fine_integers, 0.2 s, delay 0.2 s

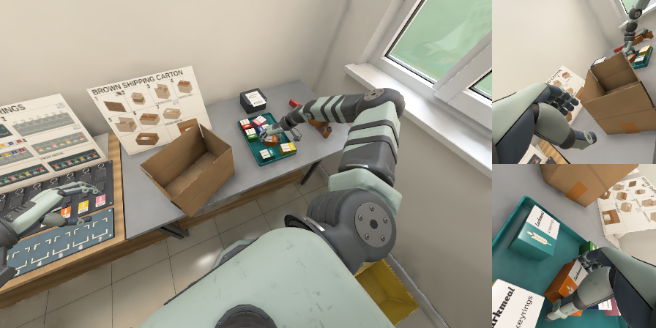R 486 -422 25, 4 -3 -100, 63 78 0, 78, tips 12 -6 105, 18 85 105, 3 85 105, -11 85 102. L 415 215 271, 6 -41 -91, -70 63 -34, 48, tips 12 -9 105, 17 -69 105, 4 -69 105, -10 -71 102. Base. Head -32 58. Camera 111 -37 662, 44 -28 -85, -54 -84 0
48568,-42226,2527,10262,29215,-303,7806,1209,-599,10457,1777,8480,10539,286,8454,10514,-1055,8498,10247,41459,21454,27056,11408,-27482,6294,4817,1215,-864,10469,1749,-6948,10519,356,-6935,10510,-1018,-7062,10173,0,0,0,-5656,10198

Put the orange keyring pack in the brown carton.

48551,-42204,2550,10264,29205,-308,6910,1309,-199,10457,1777,7980,10539,386,7954,10514,-1055,8098,10246,41445,21460,27064,11405,-27482,6300,4852,1225,-839,10469,1752,-6963,10520,359,-6949,10513,-1021,-7106,10174,6,-3,5,-5651,10197
